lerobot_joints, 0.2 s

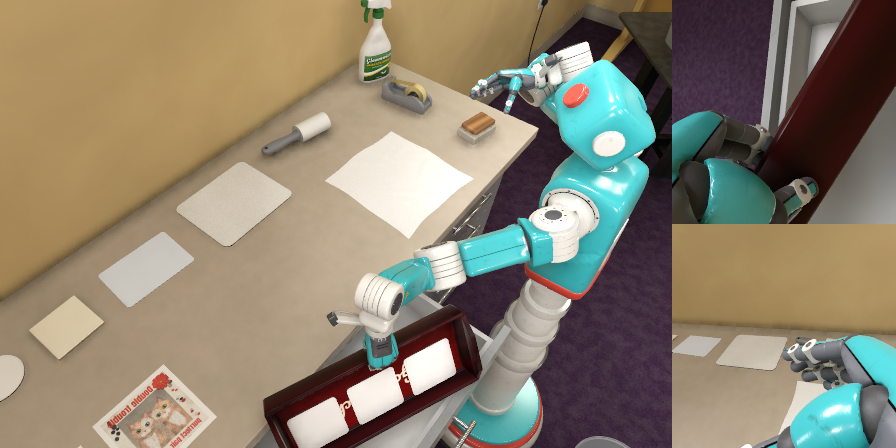R joints 106 12 -35 119 67 -104 124, 261 62 368, 10 85 -51, 99 -12 0, 63, tips 10 -8 81, 14 69 82, 3 70 83, -8 70 80, -19 69 68. L joints 75 48 54 62 -59 -116 49, 178 523 133, 35 -23 -91, 75 -51 42, 5, tips 12 -23 80, 12 -40 81, 2 -35 83, -9 -35 80, -18 -40 72. Torso joints 384. Camera -31 864 947, 42 -50 -76, -76 -65 0
{"right_j1.pos": 105.6, "right_j2.pos": 11.5, "right_j3.pos": -35.0, "right_j4.pos": 119.3, "right_j5.pos": 66.8, "right_j6.pos": -104.2, "right_j7.pos": 123.9, "right_grip.pos": 100, "right_thumb_x.pos": 9.8, "right_thumb_y.pos": -7.6, "right_thumb_z.pos": 81.3, "right_index_x.pos": 13.9, "right_index_y.pos": 69.4, "right_index_z.pos": 82.1, "right_middle_x.pos": 2.6, "right_middle_y.pos": 69.8, "right_middle_z.pos": 82.7, "right_ring_x.pos": -8.3, "right_ring_y.pos": 70.1, "right_ring_z.pos": 80.3, "right_little_x.pos": -18.6, "right_little_y.pos": 68.6, "right_little_z.pos": 67.6, "left_j1.pos": 74.6, "left_j2.pos": 47.6, "left_j3.pos": 54.3, "left_j4.pos": 62.4, "left_j5.pos": -58.9, "left_j6.pos": -115.9, "left_j7.pos": 48.6, "left_grip.pos": 8, "left_thumb_x.pos": 11.8, "left_thumb_y.pos": -22.9, "left_thumb_z.pos": 80.2, "left_index_x.pos": 12.0, "left_index_y.pos": -40.2, "left_index_z.pos": 81.1, "left_middle_x.pos": 2.3, "left_middle_y.pos": -35.3, "left_middle_z.pos": 82.9, "left_ring_x.pos": -8.7, "left_ring_y.pos": -35.2, "left_ring_z.pos": 80.4, "left_little_x.pos": -18.2, "left_little_y.pos": -39.8, "left_little_z.pos": 71.7, "t1.pos": 383.9}

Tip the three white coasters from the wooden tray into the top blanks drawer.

{"right_j1.pos": 105.5, "right_j2.pos": 11.6, "right_j3.pos": -35.0, "right_j4.pos": 119.4, "right_j5.pos": 66.8, "right_j6.pos": -104.2, "right_j7.pos": 124.0, "right_grip.pos": 100, "right_thumb_x.pos": 9.8, "right_thumb_y.pos": -7.6, "right_thumb_z.pos": 81.3, "right_index_x.pos": 13.9, "right_index_y.pos": 69.4, "right_index_z.pos": 82.1, "right_middle_x.pos": 2.6, "right_middle_y.pos": 69.8, "right_middle_z.pos": 82.7, "right_ring_x.pos": -8.3, "right_ring_y.pos": 70.0, "right_ring_z.pos": 80.3, "right_little_x.pos": -18.6, "right_little_y.pos": 68.6, "right_little_z.pos": 67.6, "left_j1.pos": 79.3, "left_j2.pos": 45.5, "left_j3.pos": 61.2, "left_j4.pos": 62.8, "left_j5.pos": -63.3, "left_j6.pos": -114.2, "left_j7.pos": 53.3, "left_grip.pos": 0, "left_thumb_x.pos": 12.2, "left_thumb_y.pos": -50.7, "left_thumb_z.pos": 62.2, "left_index_x.pos": 13.1, "left_index_y.pos": -26.3, "left_index_z.pos": 75.6, "left_middle_x.pos": 3.9, "left_middle_y.pos": -22.2, "left_middle_z.pos": 74.0, "left_ring_x.pos": -8.0, "left_ring_y.pos": -31.6, "left_ring_z.pos": 78.5, "left_little_x.pos": -18.0, "left_little_y.pos": -39.2, "left_little_z.pos": 71.6, "t1.pos": 384.6}
